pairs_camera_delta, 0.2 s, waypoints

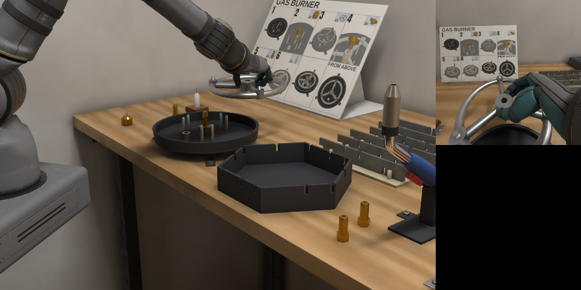R 68 -142 1266, -14 43 89, 97 -10 20, 29, tips 12 18 104, 17 59 105, 4 59 105. Base. Camera 1255, -2 -94 -33

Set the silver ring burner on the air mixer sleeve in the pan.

position x=-55 y=+23 z=-44 rotation rx=-0.9 ry=+5.3 rz=+2.3 grip=-15 thumb thumb_x=+3 thumb_y=+25 thumb_z=-8 index index_x=+0 index_y=-18 index_z=-6 middle middle_x=+0 middle_y=-10 middle_z=-3 | base forward=+0 left=+0 turn_left=+0.0
